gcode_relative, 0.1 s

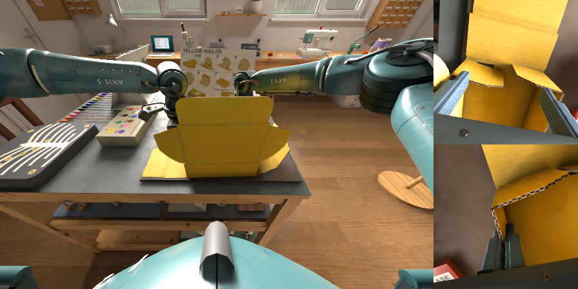R 549 -75 52, -5 7 -100, -100 -3 5, 3. L 459 98 95, 8 -1 -100, 100 2 8, 94. Base. Head 0 42. Camera 111 0 408, 75 0 -67, 0 -100 0

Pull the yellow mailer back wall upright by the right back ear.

T1 G91 G1 X0.0 Y0.0 Z0.0 A0.0 B0.0 C0.0 S0.0
T2 G91 G1 X3.0 Y-0.8 Z-2.9 A0.1 B2.2 C-0.1 S94.4
